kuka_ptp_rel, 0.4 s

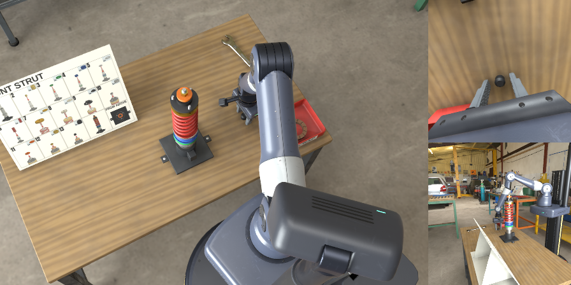R joints 33 76 77 0 27 64, 454 -260 17, 0 0 -100, 99 -14 0, 45. Torso joints 541. Base. Camera -39 360 1584, 28 -28 -92, -64 -77 4

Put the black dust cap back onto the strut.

PTP_REL {A1 -0.06, A2 0.11, A3 -0.27, A4 -0.03, A5 0.27, A6 0.09}
GRIP(17.1)
